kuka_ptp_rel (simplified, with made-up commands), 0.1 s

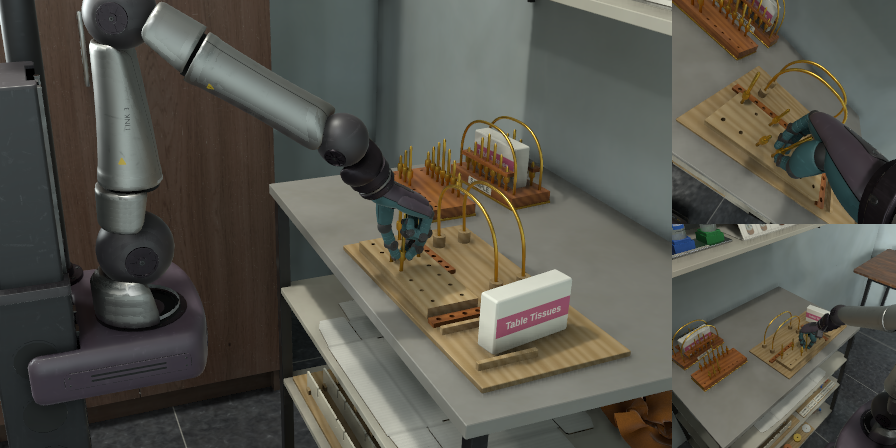R joints -3 2 -22 119 35 30 -53, 464 -73 62, 0 0 -100, 99 14 0, 4, tips 15 39 124, 24 58 125, 6 58 125, -9 40 58, -21 40 53. Torso joints 503. Base. Camera -50 -1225 668, 30 86 -41, 94 -33 0

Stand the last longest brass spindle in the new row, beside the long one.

GRIP(0.0)
SET_ring({ring_x -0.4, ring_y 0.8, ring_z -1.0})
